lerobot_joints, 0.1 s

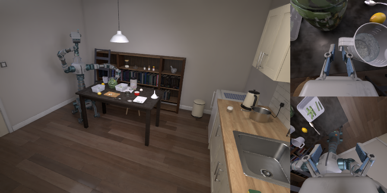R joints 161 18 -121 68 -33 109 -137, 436 -119 529, 0 0 -100, 0 -100 0, 96. L joints 102 89 -111 76 141 -72 -93, 436 541 79, 29 -65 -70, -90 -43 2, 20. Torso joints 252. Base. Camera 3035 -819 1022, -71 58 -40, 63 78 3
{"right_j1.pos": 161.2, "right_j2.pos": 17.6, "right_j3.pos": -120.8, "right_j4.pos": 68.3, "right_j5.pos": -33.1, "right_j6.pos": 108.8, "right_j7.pos": -136.6, "right_grip.pos": 100, "left_j1.pos": 101.8, "left_j2.pos": 89.3, "left_j3.pos": -110.6, "left_j4.pos": 75.8, "left_j5.pos": 141.5, "left_j6.pos": -71.8, "left_j7.pos": -92.7, "left_grip.pos": 21, "t1.pos": 252.4, "forward.pos": 0.0, "left.pos": 0.0, "turn_left.pos": 0.0}

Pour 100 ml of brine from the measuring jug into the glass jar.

{"right_j1.pos": 161.2, "right_j2.pos": 17.6, "right_j3.pos": -120.7, "right_j4.pos": 68.3, "right_j5.pos": -33.1, "right_j6.pos": 108.8, "right_j7.pos": -136.6, "right_grip.pos": 100, "left_j1.pos": 100.4, "left_j2.pos": 88.6, "left_j3.pos": -111.2, "left_j4.pos": 77.2, "left_j5.pos": 142.2, "left_j6.pos": -68.9, "left_j7.pos": -92.9, "left_grip.pos": 21, "t1.pos": 252.4, "forward.pos": 0.0, "left.pos": 0.0, "turn_left.pos": 0.0}
